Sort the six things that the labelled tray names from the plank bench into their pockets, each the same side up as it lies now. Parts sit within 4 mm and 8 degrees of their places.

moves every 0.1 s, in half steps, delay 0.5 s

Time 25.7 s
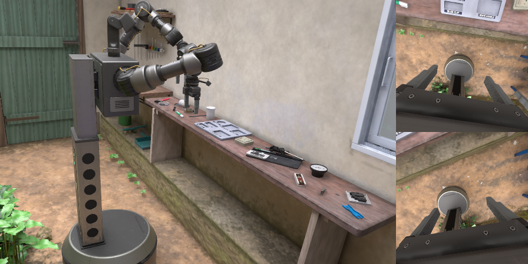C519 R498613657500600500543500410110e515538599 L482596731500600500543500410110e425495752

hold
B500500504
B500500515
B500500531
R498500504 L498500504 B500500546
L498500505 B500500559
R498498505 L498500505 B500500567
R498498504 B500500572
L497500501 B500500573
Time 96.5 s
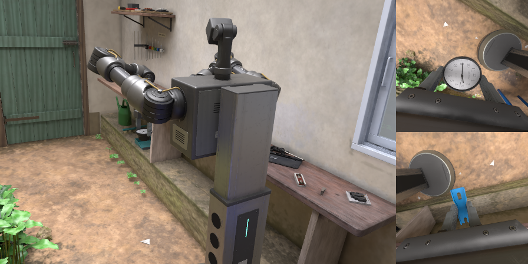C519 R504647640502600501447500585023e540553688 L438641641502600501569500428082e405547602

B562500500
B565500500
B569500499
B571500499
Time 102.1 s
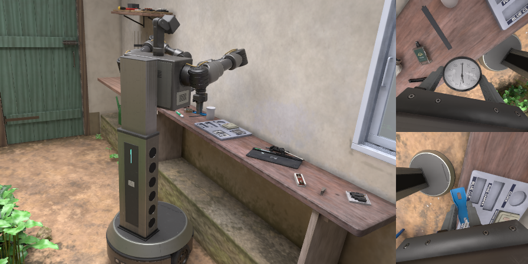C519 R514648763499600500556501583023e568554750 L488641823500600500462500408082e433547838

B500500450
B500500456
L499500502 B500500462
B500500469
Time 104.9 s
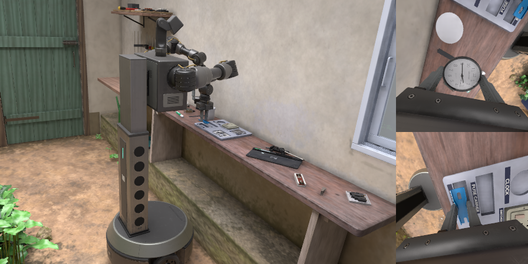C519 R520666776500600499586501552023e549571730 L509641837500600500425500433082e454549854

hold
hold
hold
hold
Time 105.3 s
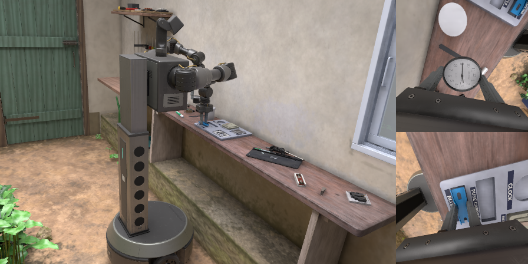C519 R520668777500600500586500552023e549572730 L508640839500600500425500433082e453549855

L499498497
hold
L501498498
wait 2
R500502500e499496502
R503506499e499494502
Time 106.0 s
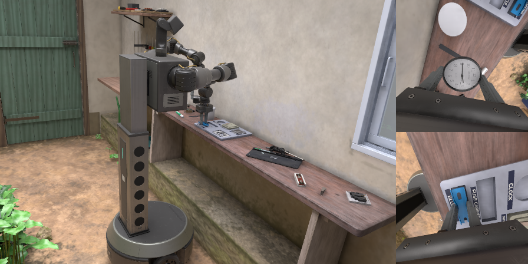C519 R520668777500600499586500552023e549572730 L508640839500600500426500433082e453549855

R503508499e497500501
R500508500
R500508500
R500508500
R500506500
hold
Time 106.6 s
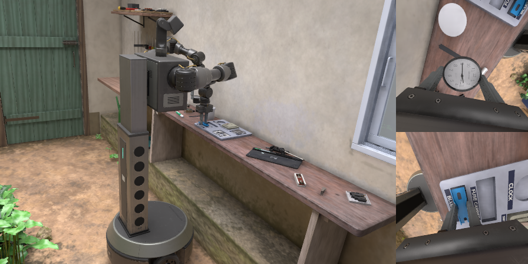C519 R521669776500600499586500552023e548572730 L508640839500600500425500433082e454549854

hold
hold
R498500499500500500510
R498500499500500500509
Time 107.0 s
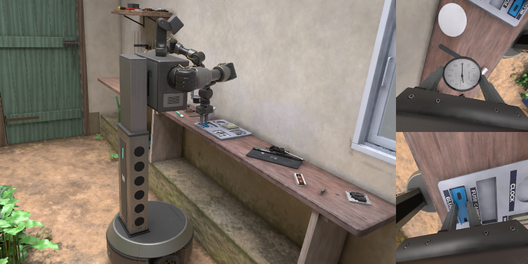C519 R521671777500600499586500552023e548573730 L508640839500600500425500433082e454549855

hold
R501500498
hold
hold
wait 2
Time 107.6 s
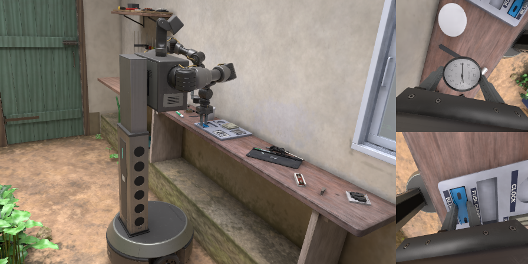C519 R521671777500600499586500552032e548573731 L508640839500600500425500433082e454549855

R502480495 L514498484500504500500
R508460486 L532496468500508500500
R525446461500504500500 L555496448500514500500e563492472
R541444433500508500503 L572496434500520500500e580488460
R553454412500508500500 L581498423500524500500e591490449
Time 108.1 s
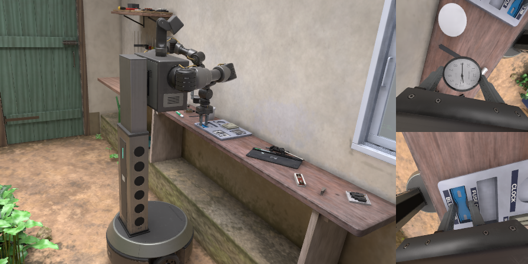C519 R521671776500600499586500552032e548573730 L508640839500600500425500433082e454548855

R557470403499510502500 L585498420500524500500
R561484400499510502500 L585502420500522500500
R562490398500510500503 L585504420500522500500
R562496398500510500500e559488399 L582516421500524500500
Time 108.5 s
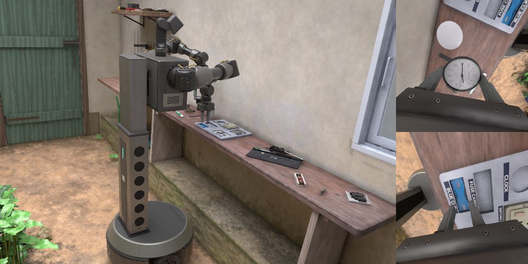C519 R525661769500600499587500550034e556566724 L518640830500600500420500441082e465547849

R560498398500510500500e551488398 L581526425499522497500
R560500398498510499500e545492395 L570548433499520497500
R559500399497510501503e538496392 L557564447500516500500
R561500400497512501500e532498387 L535574466500510500500
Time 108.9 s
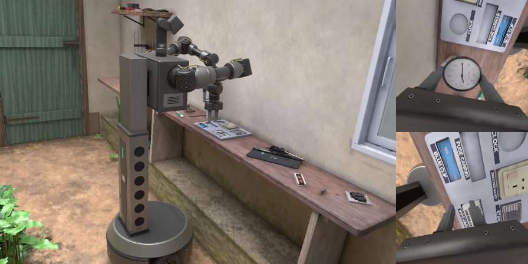C519 R537657749500600500590500543038e570562705 L535641814499600500411499455082e484547837

R561500400500512500500e525498382 L518568484501504498500
R559500399500510500500e518498379 L504550495501502498500
R560498398500510500503 L500532500
R560500398498510499500 L498514499
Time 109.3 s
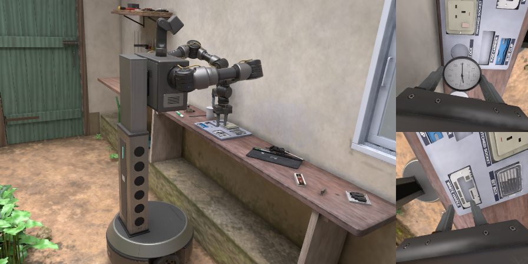C519 R550657728500600500593500537041e580561683 L550650800499600499405499468082e500554823

R561500400498510499500 L500504500
R561500400500510500500 L499500502
R561500400500510500503e478500384
R560500398498510499500e473500391
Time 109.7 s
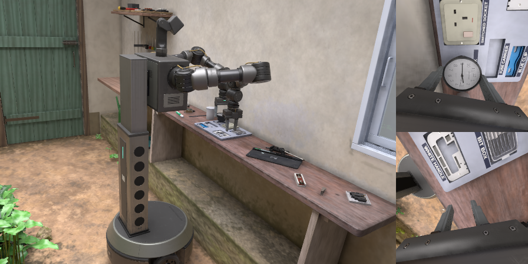C519 R563657708499600500596501529044e584561657 L553661797499600500405499470082e503562820

R559498399498510499500e469502404
R561500400500512500500e465506409
R562500398500512500503
R561500400501510498500
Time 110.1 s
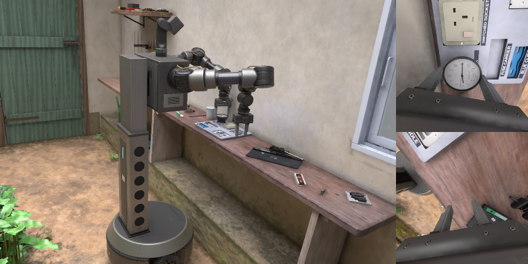C519 R574657689499600500597501523047e583562639 L553661797499600500405499470082e503563820

R559500399499510497500
R559500399498510499500
R561498400498510499503
R563498401498512499500e477504468
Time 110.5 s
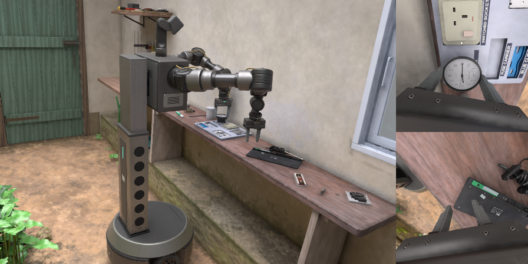C519 R588657666499600500599501515050e574563613 L552661797499600500405499470082e503563820

R561500400498512499500e481500474
R562500398499510497500e485502480
R562500398501510498504e494504493
R561500400500510500500
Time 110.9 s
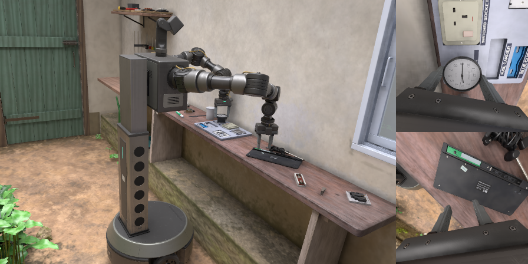C519 R599657648499600500600501509053e569565603 L552661797499600500405499470082e503563820

R563500401498510499500
R562502403498510499500
R561504405499510497500
R551508418498510499500
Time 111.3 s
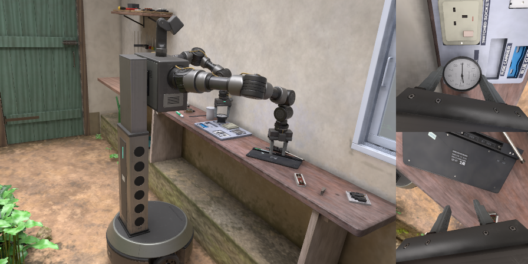C519 R613657624499600501600501500057e564566596 L552661797499600500405499470082e503563820

R541510435498508499503
R529512460
R515514481
Re507518514
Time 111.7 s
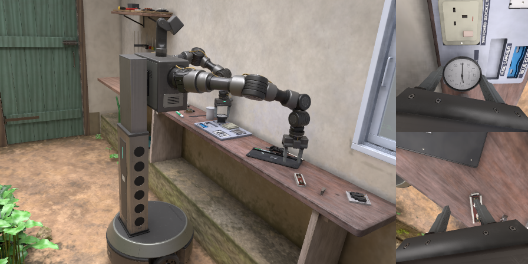C519 R626657604499600501600501493057e568568602 L552661797499600500405499470082e503563820

hold
R500500500
hold
hold
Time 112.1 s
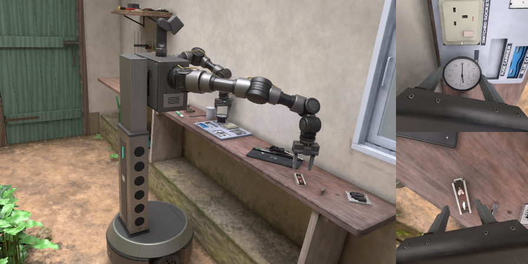C519 R632660594499600501599501489060e574573611 L553661798499600500405499470082e503563820

hold
hold
hold
hold
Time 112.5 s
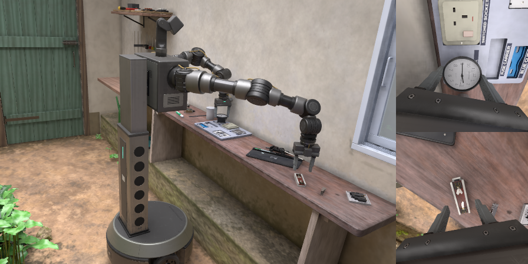C519 R632660594500600500599500489060e575574611 L552661797499600500405499470082e503563820

hold
L499498502
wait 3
L500502500
L500506500
L500508500
L499510502
L499510502
L498510499
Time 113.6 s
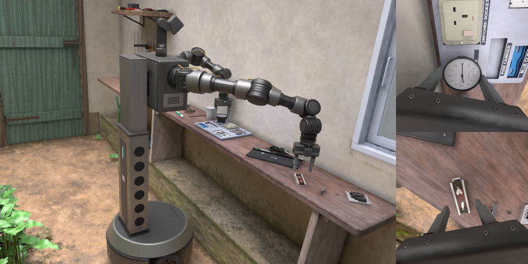C519 R632660594500600500599500489060e575574612 L552661798499600500405499470082e503563820

L500510500
L500510500
L500508500
hold
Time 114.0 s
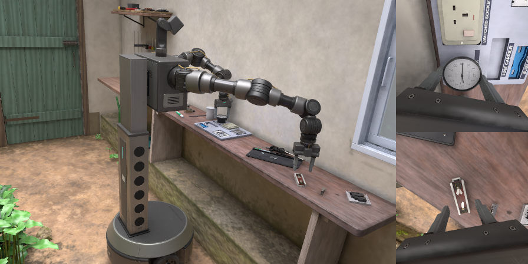C519 R632661594500600500599500489060e575574612 L552663798499600500405499470082e503564820

hold
hold
hold
hold
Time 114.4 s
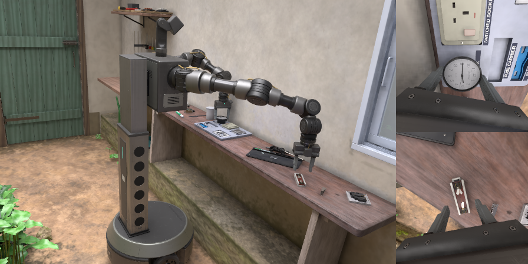C519 R632661594500600500599500489060e575574612 L553666798499600500405499470082e504566820

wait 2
R500502500 L498498499500500500510
R498514504 L498500499500500500509
R496528505
R496538505500502500500
R497542503
R499536502
R499526502
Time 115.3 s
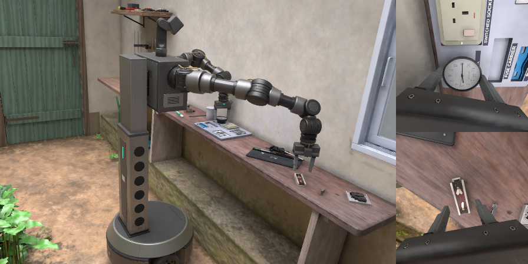C519 R632662594500600500599500489060e575575612 L552665798500600500405500470089e504566820

R499516502
R498512499
hold
R500502500
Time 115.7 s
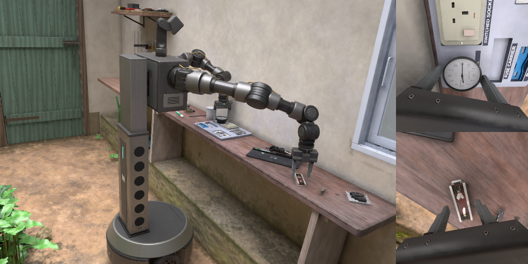C519 R632670595499600500599501488060e575580612 L552666798499600500405500470091e504566820

hold
R500500500500500500471
hold
hold
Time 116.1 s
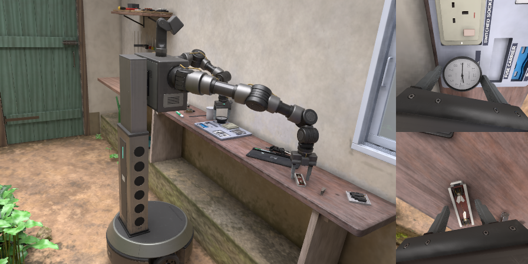C519 R631672595499600500599501488060e575582613 L552666798499600500405500470091e504566820

hold
hold
hold
hold
R498498499500500500494
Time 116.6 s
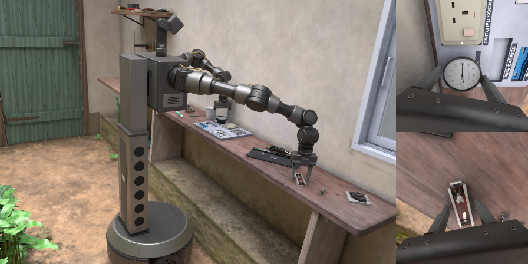C519 R632673595500600500599500488055e575582613 L552666798499600500405500470091e504566820

hold
hold
hold
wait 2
R499478502 L497478503
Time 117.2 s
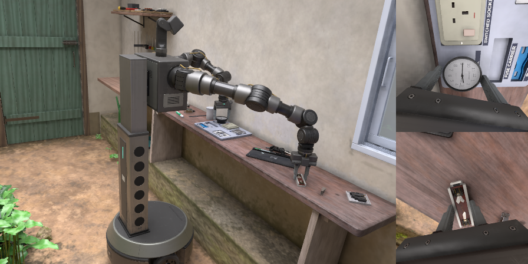C519 R631672595499600500599501488036e575582612 L552666798499600500405500470091e504566820

R498458505 L492456507
R483442532500496500500 L475434521
R467442562500494500500 L451428539
R453452589501490498500 L430436556
R445468600500490500500 L417456567
R445484607500490500500 L410476571e416472574
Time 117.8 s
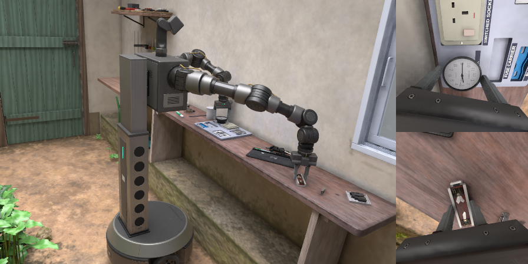C519 R632670595500600500599500488036e574579611 L552663798500600500405500470091e503563821

R446494609501490503500 L409490575e410480571
R445500607501488503500 L410498573e408490566
R445500607502488501500 L410504573e409500560
R444502609502488501500 L410510573e407502554
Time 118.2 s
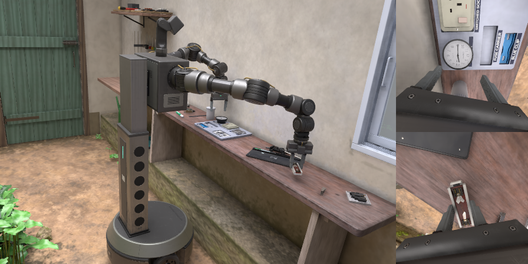C519 R625660608501600500600499493036e567571599 L542650806500600500405500470091e490554833

R444500609502490501500 L414518568e410510549
R444502609499490502500e528488544 L428528557e425518538
R445502607499490502500e533486553 L447534544e446524528
R447502606501488503500e534490560 L469532525500500500500
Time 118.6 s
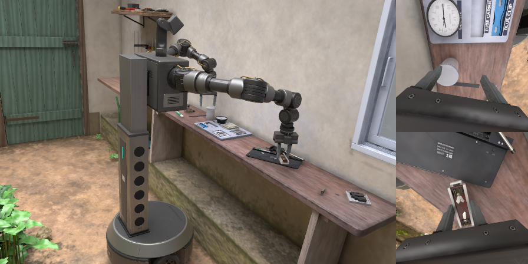C519 R615658627500600499600500500036e566570598 L525648819500600500405500470091e476551844

R446502605501488503500e536494567 L486526511
R446502605502490501500e535496573
R446500605502490501500 L500504500
R447500606502490501500
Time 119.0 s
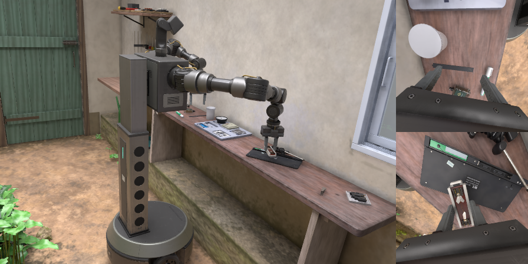C519 R602658652501600499600499509036e572568607 L506652834500600500405500470091e456555855

R445500607500488500500e531488600
R445500607500488500500e526478613
R447498608500488500500e519480617
R446500605499490502500e512494618
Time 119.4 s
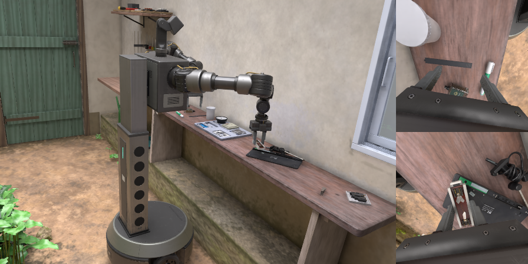C519 R591659673500600500599500516036e579567621 L504657837500600500404500470091e454557856

R445498607502490501500e506500613
R446500605502490501500e498502616
R446500603500488500500 Le497508503
R447498608500488500500
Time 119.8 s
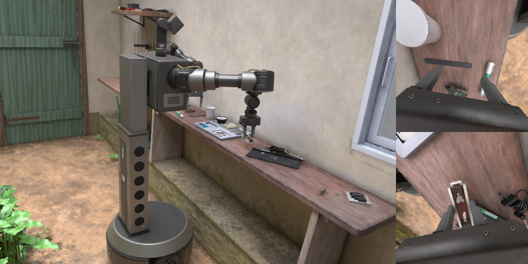C519 R580659695501600500597500524036e584564644 L504657837500600500405500470091e454557856

R445500607500490500500
R446500605500490500500
R446500605502490501500
R447500606502488501500e457500604
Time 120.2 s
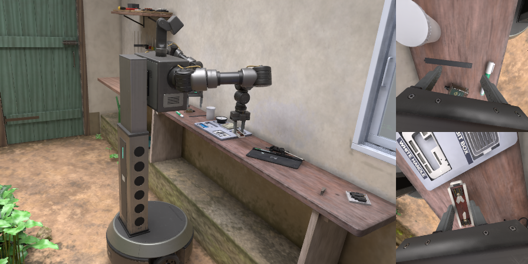C519 R570659714500600500595500530036e585564662 L504657837500600500405500470091e454557856

R446500605500488500500e444484609
R445502607501490498500e436480607
R446502605501490498500e430492600
R446506603502490501500e431504589
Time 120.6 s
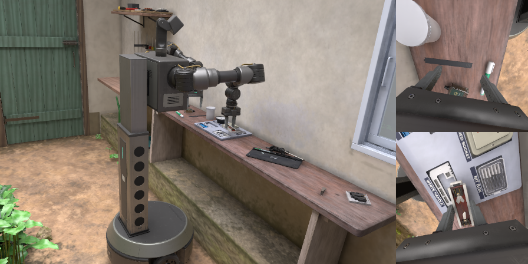C519 R559659736500600499593500538036e580566686 L503657837500600500405500470091e454558857

R452512597502490501500e426518585
R461520581503492499500e436528568
R467528562501494498500e450534552
R482530534500496500500
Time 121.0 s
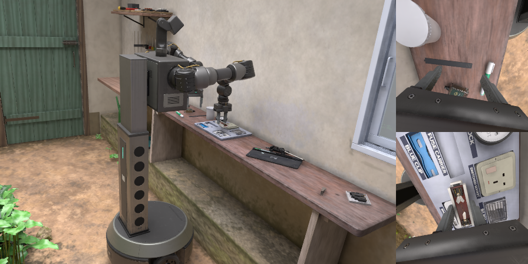C519 R547660758500600499589500545036e569564708 L504657837500600500405500470091e454558857

R495526511
R503514499
hold
hold
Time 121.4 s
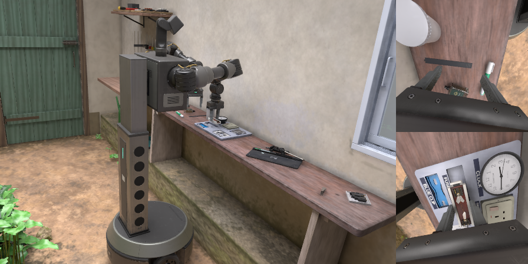C519 R536663779500600500586500551036e551569728 L503657837500600500405500470091e454558857

hold
hold
hold
R501502498
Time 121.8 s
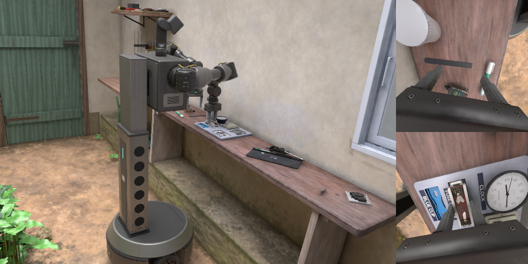C519 R535667782500600499585501552036e550572729 L504657837500600500405500470091e454558857

R501504498
R501508498
R501510498
R498510499
